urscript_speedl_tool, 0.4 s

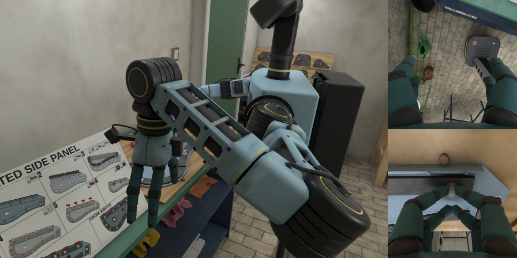R -69 578 1238, 22 97 -12, 47 0 88, 7, tips 19 -12 130, 19 11 130, -19 4 131, -19 -8 131. L -58 320 438, 0 100 0, 22 0 98, 112, tips 19 66 131, 19 -66 131, -19 -66 131, -19 66 131. Base. Camera 1444, 2 38 92, 100 -5 0

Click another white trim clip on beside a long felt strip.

speedl(in_tool([0.000, 0.000, 0.002, 0.00, 0.00, 0.00]), a=5) # right
rq_move(255) # right
set_thumb([-0.001, 0.005, -0.004]) # right
set_index([0.000, -0.006, -0.006]) # right
set_middle([0.000, -0.004, -0.004]) # right
set_ring([0.000, 0.007, -0.004]) # right
speedl(in_tool([-0.001, -0.002, 0.000, 0.00, 0.00, 0.00]), a=5) # left
rq_move(0) # left
set_thumb([0.000, 0.000, 0.000]) # left
set_index([0.000, 0.000, 0.000]) # left
set_middle([0.000, 0.000, 0.000]) # left
set_ring([0.000, 0.000, 0.000]) # left
set_base([0.000, 0.000, 0.000])
